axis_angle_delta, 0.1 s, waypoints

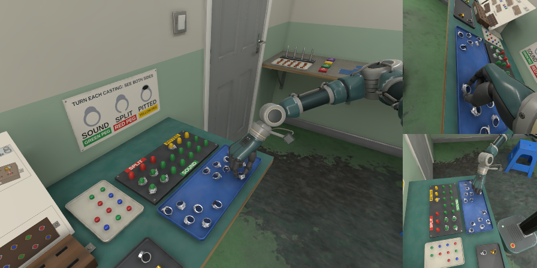R 436 -281 20, -1 0 -100, 62 79 -1, 11, tips 15 29 125, 15 65 126, 6 44 73, -10 40 65, -22 39 59. Base. Camera 322 292 550, 35 -76 -55, -90 -43 1

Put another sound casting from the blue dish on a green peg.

position: 0.1 2.0 3.2; rotation: 0.67 0.64 -0.38 10.7; gripper: 0.0; thumb: 0.0 0.3 -0.1; index: 0.0 -0.3 -0.1; middle: 0.0 0.0 -0.1; ring: 0.0 0.0 -0.1; little: 0.0 0.0 -0.1
base: 0.0 0.0 0.0
